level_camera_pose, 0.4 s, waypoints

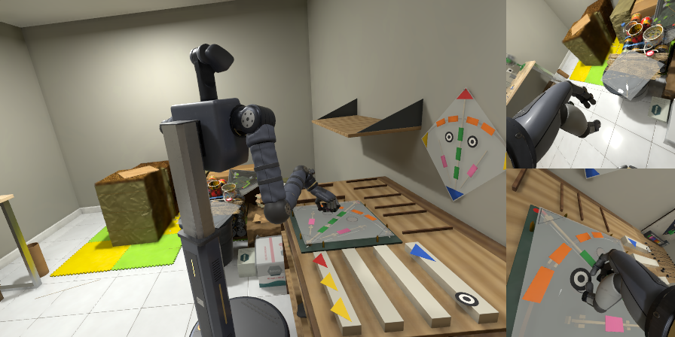R 283 544 1051, 4 100 -3, 87 -5 -50, 5, tips 18 32 106, 18 62 108, 6 43 74, -10 40 66, -22 39 60. L -284 364 1611, 0 100 0, 76 0 -65, 33, tips 15 -23 125, 24 -71 126, 6 -71 125, -10 -40 66, -21 -39 59. Base. Camera 1427, -3 27 96, 99 11 0
R571636513504600497587495450005t500500500i500500500m500500500r500500500l500500500 L429591653500600500576500435033t500500500i500500500m500500500r500500500l500500500 B500500500

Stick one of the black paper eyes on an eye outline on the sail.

R570637512504600497582495443006i500499500
